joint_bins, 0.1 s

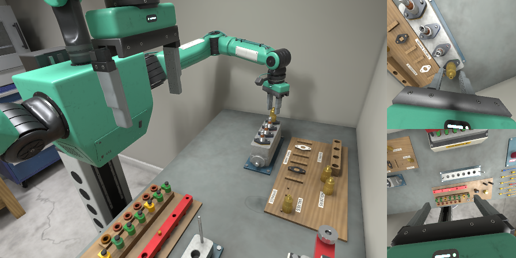R joints 144 40 -110 104 133 -97 59, 465 -186 475, 0 0 -100, 0 -100 0, 110. L joints 114 75 -117 105 95 -85 -103, 521 476 171, 0 0 -100, -75 66 0, 40. Torso joints 631. Base. Camera 674 -411 592, -47 73 -50, 87 49 -9

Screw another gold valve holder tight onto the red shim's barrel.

128 128 128 128 128 128 128 255 130 123 129 125 130 126 136 92 128 128 128 128
